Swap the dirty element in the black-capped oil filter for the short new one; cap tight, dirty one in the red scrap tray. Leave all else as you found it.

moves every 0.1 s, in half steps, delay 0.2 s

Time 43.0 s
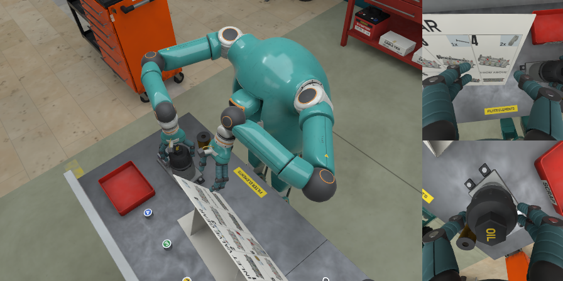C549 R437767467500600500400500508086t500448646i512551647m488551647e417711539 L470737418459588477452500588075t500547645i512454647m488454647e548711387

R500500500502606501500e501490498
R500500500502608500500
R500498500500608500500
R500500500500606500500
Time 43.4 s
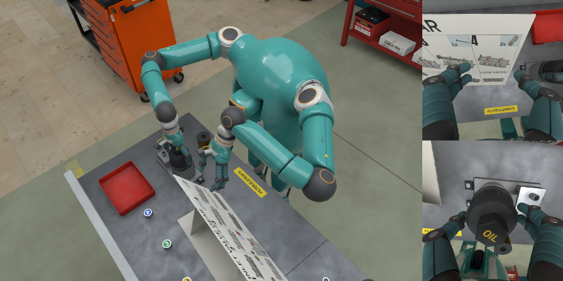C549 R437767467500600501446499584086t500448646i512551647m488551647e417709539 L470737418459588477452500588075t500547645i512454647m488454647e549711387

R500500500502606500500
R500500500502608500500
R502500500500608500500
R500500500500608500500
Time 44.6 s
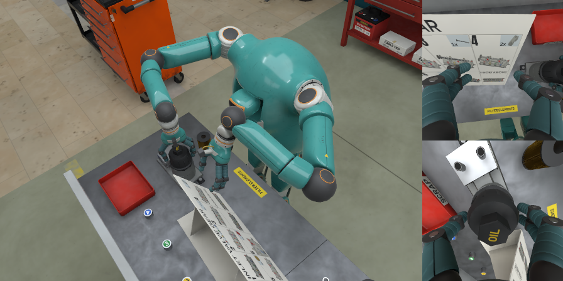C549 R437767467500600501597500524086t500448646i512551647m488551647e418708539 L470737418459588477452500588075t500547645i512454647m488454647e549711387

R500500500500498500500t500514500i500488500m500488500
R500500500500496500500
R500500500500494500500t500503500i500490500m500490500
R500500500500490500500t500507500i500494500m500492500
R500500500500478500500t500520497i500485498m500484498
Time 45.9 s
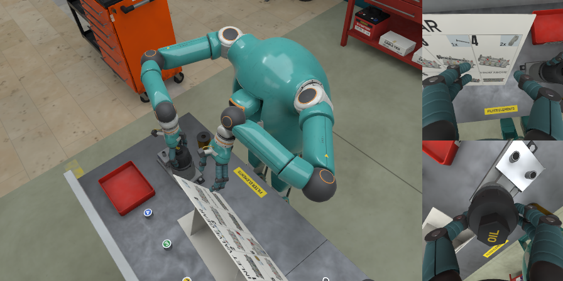C549 R437767467500600500510500600071t500455645i512543646m488544646e417709539 L470737418459588477452500588075t500547645i512454647m488454647e549711387

R500498500498382500500
R500498500498382500500
R498500500498382499500
R499500502498382499500
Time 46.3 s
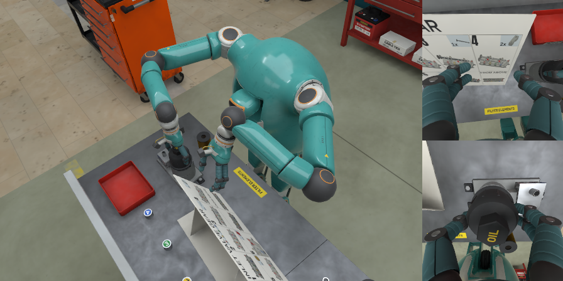C549 R437767466500600501429499570071t500455645i512543646m488544646e418709538 L470737418459588477452500588075t500547645i512454647m488454647e549711387

R499498502498382499500
R498498500498382499500
R498498500498384499500
R499496502500384498500
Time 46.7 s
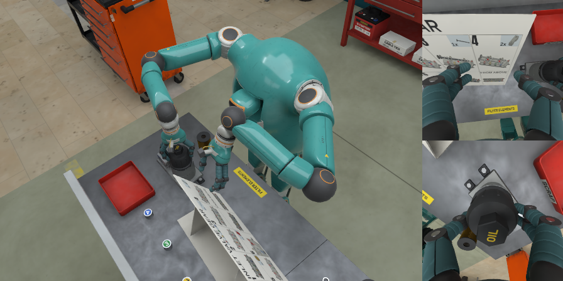C549 R437766466499600500402500478071t500455645i512542646m488543646e417710539 L470737418459588477452500588075t500547645i512454647m488454647e549711387

R499496502500382498500
R498496500500382498500
R496496501500382500500e500494502
R496494501500390500500
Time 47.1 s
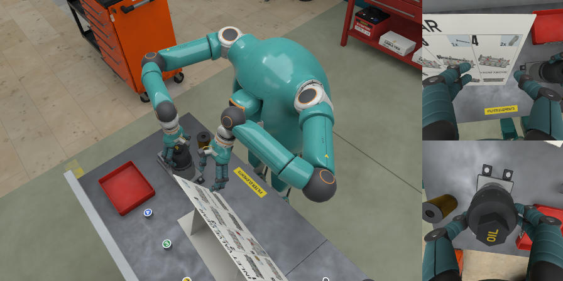C549 R437766466500600500456500410071t500455645i512542646m488543646e417711539 L470737418459588477452500588075t500547645i512454647m488454647e549711387

R496494501500432500500
hold
R496496501500496500500
hold
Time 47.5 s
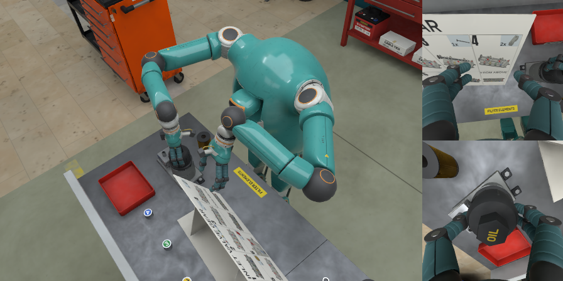C549 R437766467500600500506500400071t500455645i512542646m488543646e417711539 L470737418459588477452500588075t500547645i512454647m488454647e549711387

hold
R496498501t500525496i500481498m500480498
R496500501500504500500t500509500i500494500m500493500
Rt500499500i500501500m500501500
R496500501500506500500t500498500i500502500m500502500
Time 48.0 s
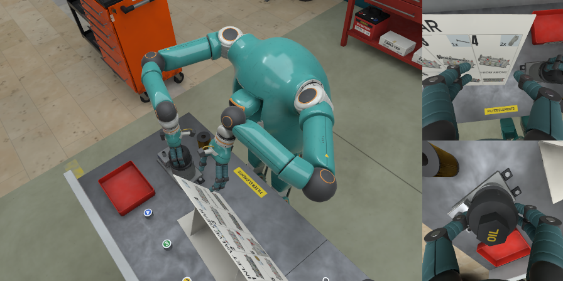C549 R437766467500600500507500400072t500455645i512543647m488544646e417711539 L470737418459588477452500588075t500547645i512454647m488454647e549711387

R498500500502510500500t500497500i500503500m500503500
R498500500502520500500t500496500i500503500m500503500
R498500500500554500500t500494500i500506500m500505500
R500500500500588500500t500496500i500506500
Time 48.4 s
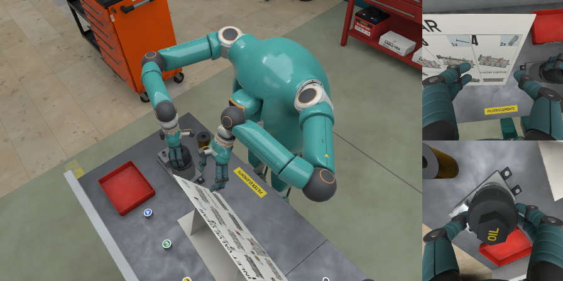C549 R437766467500600501499501400079t500451645i512547647m488547646e418711539 L470737418459588477452500588075t500547645i512454647m488454647e549711387

R500500500502604500500t500498500i500504500
R500500500502608500500i500501500
R500500500500606500500
R500498500500606500500
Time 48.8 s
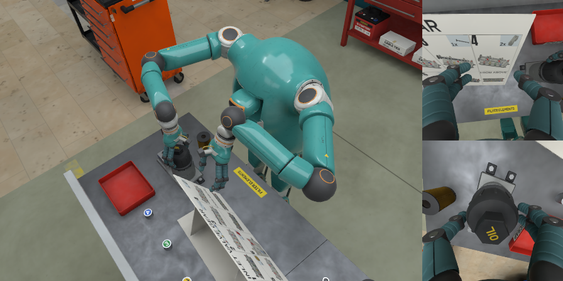C549 R437766467500600501432501426086t500448645i512552647m488551646e417711539 L470737418459588477452500588075t500547645i512454647m488454647e549711387

R500498500502608500500
R500500500502608500500
R502500500502608500500
R500500500500608502500
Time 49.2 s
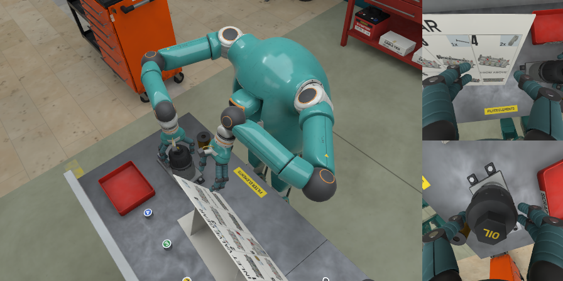C549 R437766467500600500400500498086t500448645i512551647m488551646e417710539 L470737418459588477452500588075t500547645i512454647m488454647e549711387

R500500500500608502500
R500500500502608500500
R500500500502606500500
R500500500500606500500
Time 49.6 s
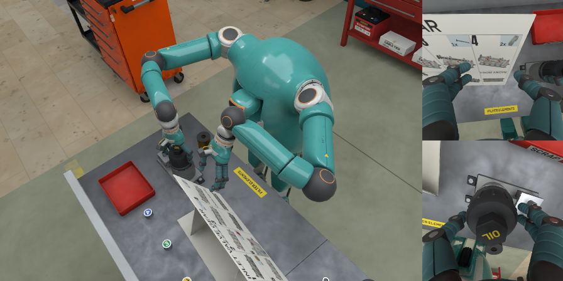C549 R437766467500600500430500571086t500448645i512551647m488551646e417710539 L470737418459588477452500588075t500547645i512454647m488454647e549711387

R500500500500608500500
R500500500502608500500e500490500
R500500498502608500500
R500498500500606500500
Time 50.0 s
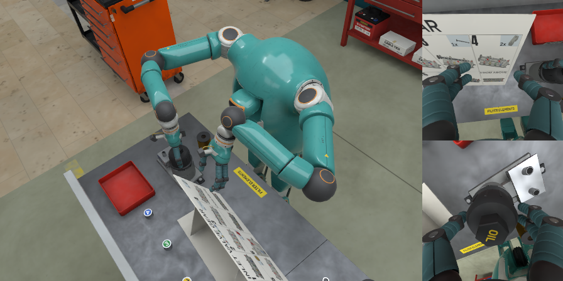C549 R437766467500600500493500600086t500448645i512551647m488551646e417709539 L470737418459588477452500588075t500547645i512454647m488454647e549711387

R500500500500606500500
R500500500502608500500
R500500500502608500500
R500500500502600500500
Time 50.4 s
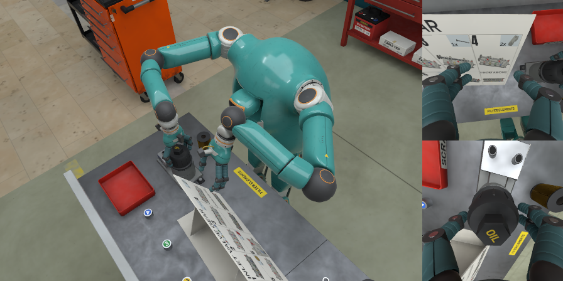C549 R437766467500600500575500566086t500448645i512551647m488551646e417708539 L470737418459588477452500588075t500547645i512454647m488454647e549711387

R500500500500562500500
R500500500500522500500
hold
hold
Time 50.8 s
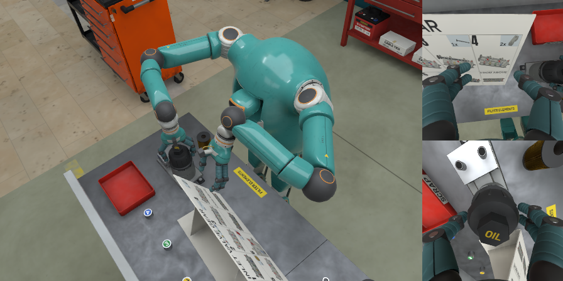C549 R437766467500600500597500525086t500448645i512551647m488551646e418707539 L470737418459588477452500588075t500547645i512454647m488454647e549711387

Rt500505500i500496500m500495500
R500500500500498500500t500513500i500488500m500488500
R500500500500496500500t500512500i500488500m500488500
R500500500500494500500i500489500m500495500
R500500500500490500500i500493500m500492500
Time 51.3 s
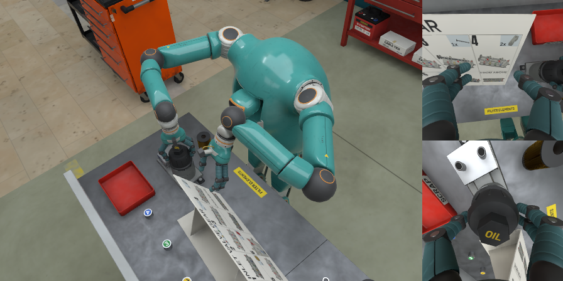C549 R437766467500600500597500526074t500454646i512545647m488545647e418707539 L470737418459588477452500588075t500547645i512454647m488454647e549711387

R500500500500478500500t500519498i500485499m500483499
R500500500498440500500t500530494i500477496m500475496
R498500500498402500500
R498498500500386500500t500533493i500474496m500473496
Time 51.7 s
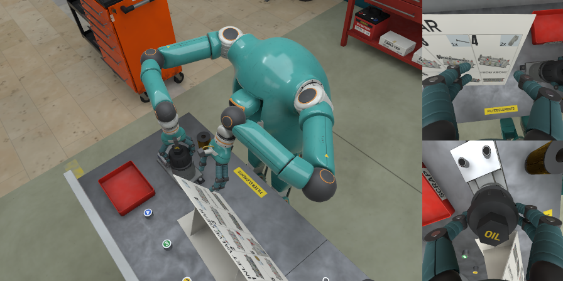C549 R437766467500600500588500547072t500455646i512544647m488543647e418708539 L470737418459588477452500588075t500547645i512454647m488454647e549711387

R500498500500384500500m500473495
R500498500498384500500
R498498500498382500500
R498498500498382500500
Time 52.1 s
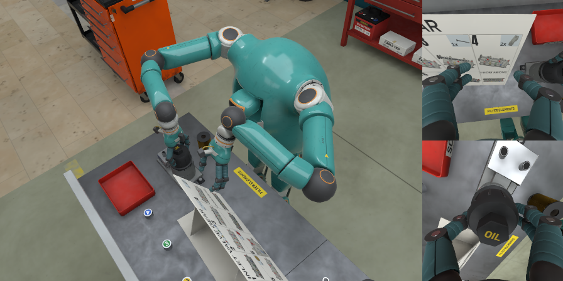C549 R437766467500600501531499595071t500455645i512543646m488543647e418709539 L470737418459588477452500588075t500547645i512454647m488454647e549711387

R498498500498382500500
R498498500498382500500
R498498500498384500500e500496502
R498498500498384499500
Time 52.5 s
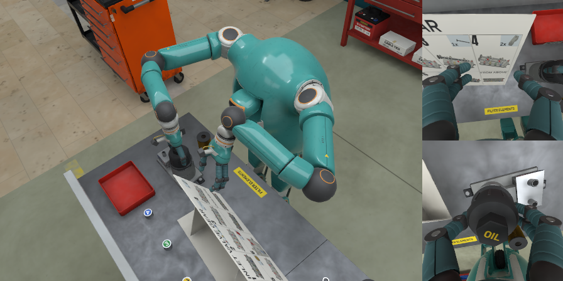C549 R437766467500600501446499584071t500455645i512543646m488543646e418710539 L470737418459588477452500588075t500547645i512454647m488454647e549711387

R498498500498382499500
R498498500498382499500
R498498500498382499500
R498496500498382499500
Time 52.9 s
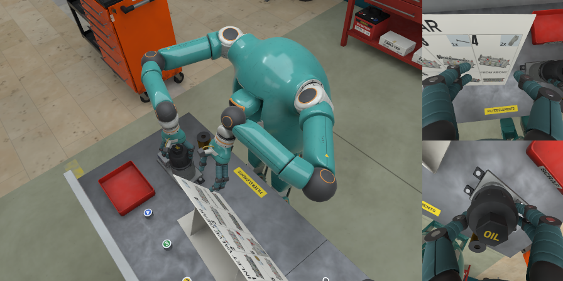C549 R437766467499600501401499512071t500455645i512543646m488543646e418710539 L470737418459588477452500588075t500547645i512454647m488454647e549711387

R498496500500382498500
R498496500500384498500
R498496500500384498500
R498496500500382498500
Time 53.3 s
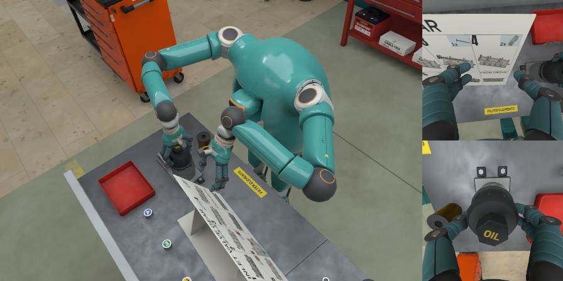C549 R437766467499600500436500423071t500455645i512543647m488543646e418711539 L470737418459588477452500588075t500547645i512454647m488454647e549711387

R498494500500390500500
R498494500500432500500
hold
hold
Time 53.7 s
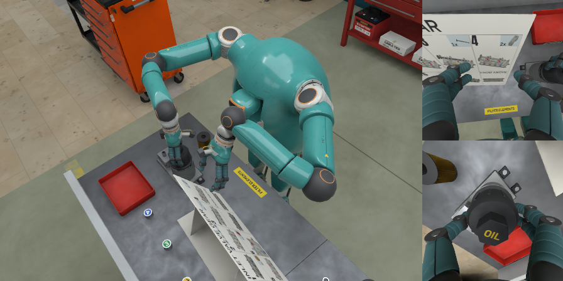C549 R437766467500600500505500400071t500455645i512543647m488543646e417711539 L470737418459588477452500588075t500547645i512454647m488454647e549711387

R498496500500500500500
hold
hold
R498498500t500525496i500480498m500480498
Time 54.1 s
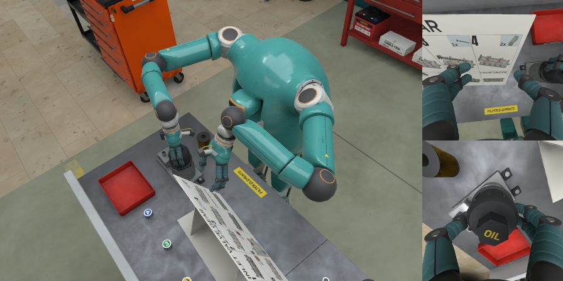C549 R437766467500600500507500400071t500455645i512543647m488543646e417711539 L470737418459588477452500588075t500547645i512454647m488454647e549711387

Rt500509500i500493500m500493500
R498500500500504500500t500499500i500501500m500501500
R498500499502506500500t500498500i500502500m500502500
R498500500502510500500t500497500i500503500m500503500
R498500500500518500500t500496500i500504500m500504500
R500500500500552500500t500495500i500505500m500506500
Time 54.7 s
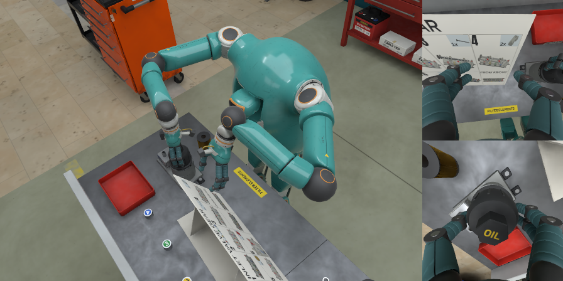C549 R437766467500600501503501400077t500452645i512546647m488545647e418711539 L470737418459588477452500588075t500547645i512454647m488454647e549711387

R502500500502588500500t500497500
R502500500502604500500m500503500e500490500
R500500500500608500500
R498498500500610500500
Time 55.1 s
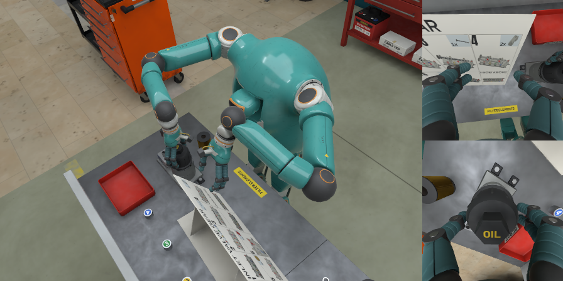C549 R437766467500600501449501414085t500448646i512550647m488551647e418711539 L470737418459588477452500588075t500547645i512454647m488454647e549711387

R500498500500608500500
R500500500502608500500
R500500500502608500500
R500500500502608500500
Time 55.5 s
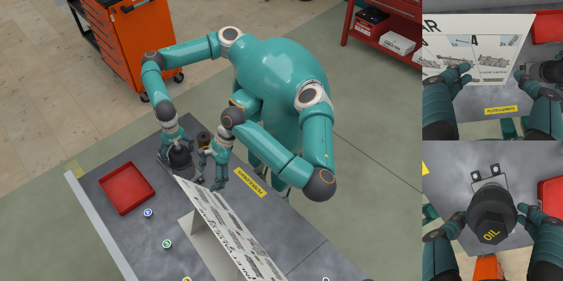C549 R437766467500600500402500479085t500448646i512550647m488551647e417710539 L470737418459588477452500588075t500547645i512454647m488454647e549711387

R500500500500608500500
R500500500500608502500
R500500500502608500500
R502500500502608500500
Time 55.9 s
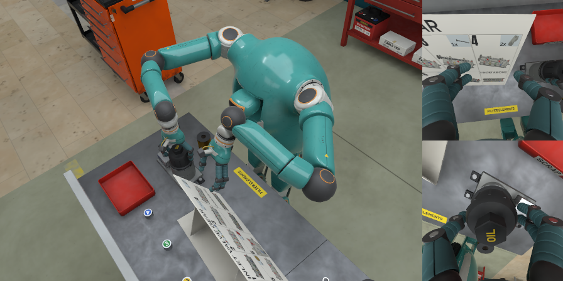C549 R437766467500600500413500548085t500448646i512550647m488551647e417709539 L470737418459588477452500588075t500547645i512454647m488454647e549711387

R500500500502608500500
R500498500500608500500
R500500500500608500500
R500500500502608500500
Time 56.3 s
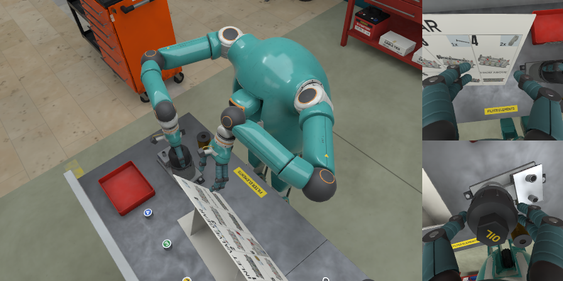C549 R437766467500600500485500599085t500448646i512550647m488551647e417709539 L470737418459588477452500588075t500547645i512454647m488454647e549711387

R500500500502608500500
R500500500502608500500
R500500500502608500500
R500500500502608501500
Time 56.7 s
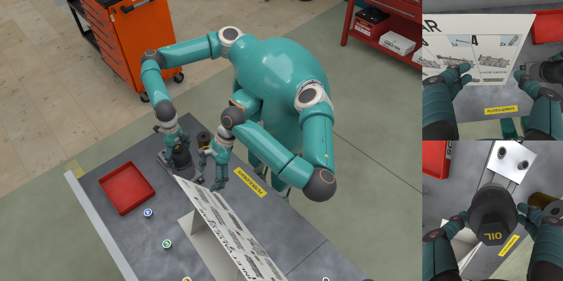C549 R437766467500600500562499579085t500448646i512550647m488551647e418708539 L470737418459588477452500588075t500547645i512454647m488454647e549711387

R500500500500602502500
R500500500500564500500
R500498500500522500500
hold
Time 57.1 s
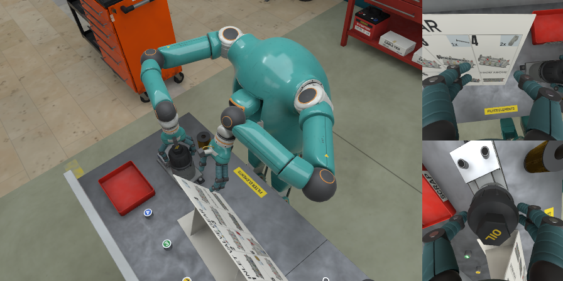C549 R437766467500600500597500523085t500448646i512550647m488551647e418707539 L470737418459588477452500588075t500547645i512454647m488454647e549711387

R500500500
Rt500506500i500496500m500496500
Rt500514500i500488500m500488500
R500500500500498500500t500512500
R500500500500496500500t500503500i500490500m500490500
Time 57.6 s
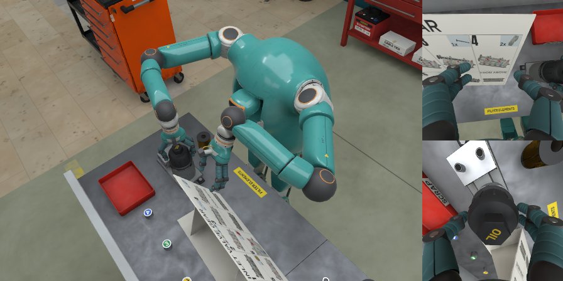C549 R437766467500600500598500521081t500451646i512549647m488549647e418707539 L470737418459588477452500588075t500547645i512454647m488454647e549711387

R500500500500494500500t500507500i500493500m500493500
R500500500500490500500t500520497i500484498m500484498
R498500499500478500500t500531494i500477497m500477497
R498500500500444500500
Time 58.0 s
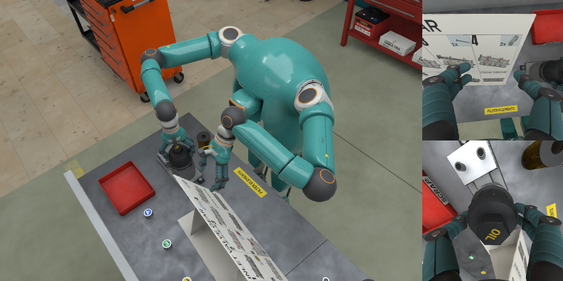C549 R437766467500600500597500525073t500454646i512544647m488545647e418707539 L470737418459588477452500588075t500547645i512454647m488454647e549711387

R500500500500412500500t500533492i500473495m500473495
R500500500498396500500
R500498500498392499500
R500498500500392500500t500532493
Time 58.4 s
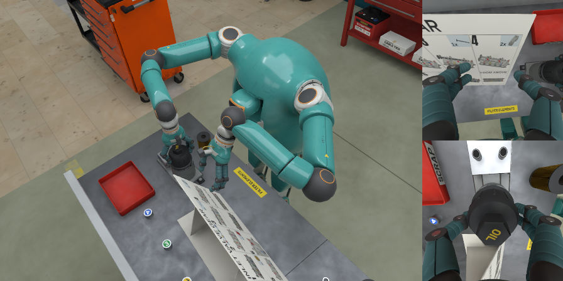C549 R437766467500600500567500575071t500456645i512543647m488544647e418708539 L470737418459588477452500588075t500547645i512454647m488454647e549711387

R500498500498394500500e500496500
R498498500498394500500
R498498500498392500500
R498498500498392500500
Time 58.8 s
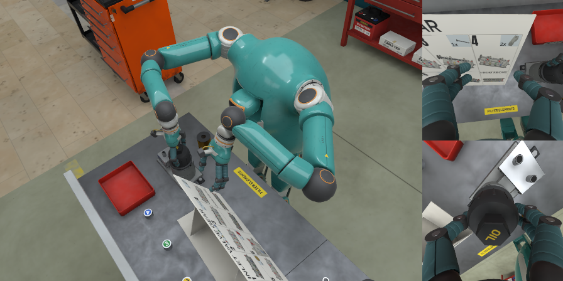C549 R437766467500600500502500600071t500456645i512543647m488544646e418708539 L470737418459588477452500588075t500547645i512454647m488454647e549711387

R498498500498392500500
R498498500498392500500
R498498500498392499500
R498498500498392499500
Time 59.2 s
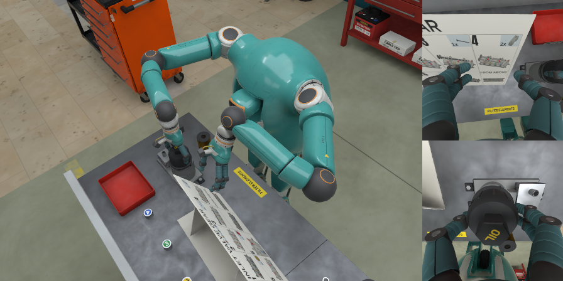C549 R437766466499600501422499562071t500455645i512543647m488543646e418709539 L470737418459588477452500588075t500547645i512454647m488454647e549711387

R498498500498394499500
R498498500498394499500
R498498500500392498500
R498496500500392500500
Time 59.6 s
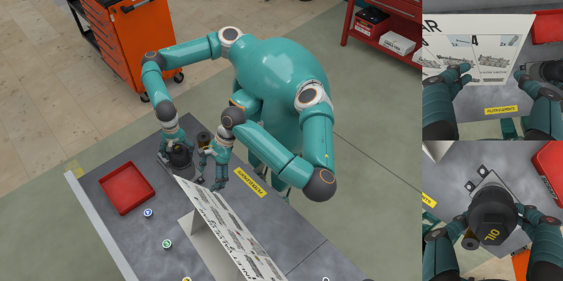C549 R437765466500600500400500497071t500455645i512543646m488543646e418710539 L470737418459588477452500588075t500547645i512454647m488454647e549711387

R498496500498392499500
R498496500500392498500
R498496500500394498500
R498494500500394500500e500494502
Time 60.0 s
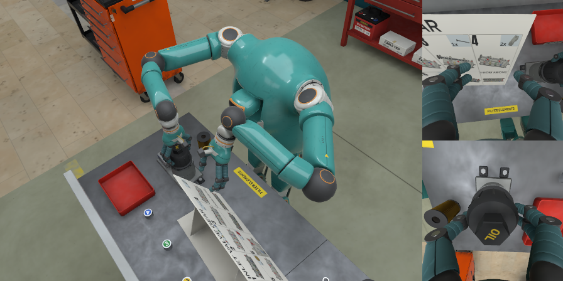C549 R437765467500600500442500419071t500455645i512543646m488543646e417711539 L470737418459588477452500588075t500547645i512454647m488454647e549711387

R496494501500400500500
R498496500500438500500
R500502500500476498500
hold
